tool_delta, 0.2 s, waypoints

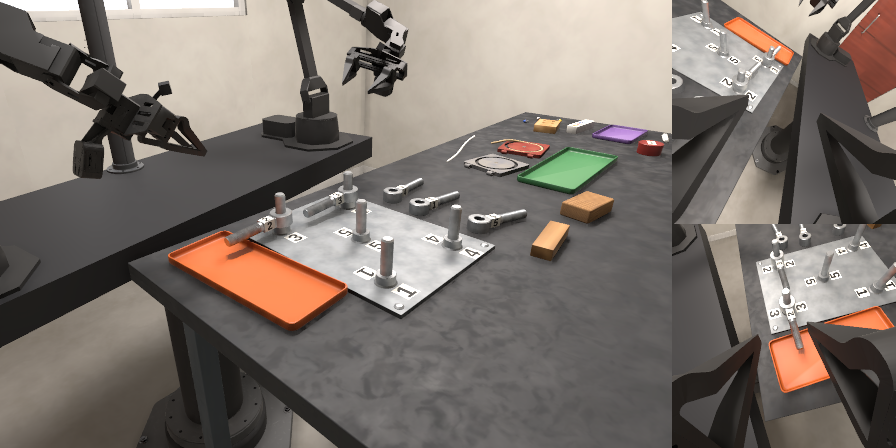R -226 209 706, 58 68 45, 68 -10 -73, 45. L 49 179 1107, -53 47 -71, -84 -20 50, 66. Camera 394, 0 43 90, 100 1 0

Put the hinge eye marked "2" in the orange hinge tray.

R515509555508481497500
